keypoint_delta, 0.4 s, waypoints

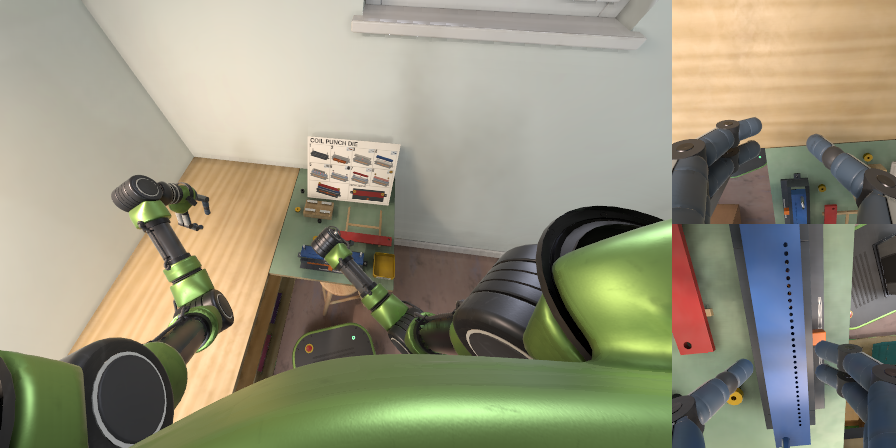R -16 862 361, 1 100 -2, -15 -2 -99, 56, tips 0 -37 145, 12 36 147, -12 36 146. L -465 665 404, 0 100 0, 31 0 95, 40, tips 0 29 145, 12 -28 147, -12 -29 146. Base. Head -12 60. Camera 951, 0 87 50, 100 0 0

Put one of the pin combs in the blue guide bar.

R500325500500500506499500497t500499500i500501500m500501500 L500500500499499495502499504i500500500m500500500 B500500500
